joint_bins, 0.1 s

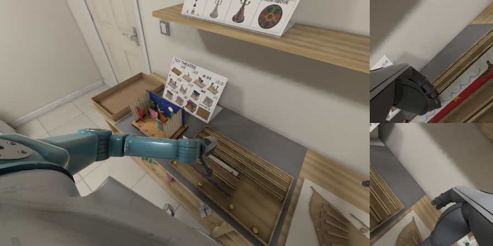R joints 10 26 14 133 31 -105 8, 395 -340 1074, 0 0 -100, 100 0 0, 96, tips 15 -12 123, 21 106 124, 4 106 125. L joints 35 34 -70 110 1 -66 65, 436 97 905, 14 -3 -99, -97 20 -14, 0, tips 15 -42 124, 21 -55 125, 4 -55 125. Torso joints 427. Base. Head 28 49. Camera 102 37 1481, 58 31 -76, 47 -88 0

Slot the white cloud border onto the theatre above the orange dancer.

128 128 128 128 128 128 128 255 128 128 128 128 128 128 128 128 128 133 138 133 135 140 128 123 0 128 128 128 128 128 128 128 128 128 128 128 128 128 128 128
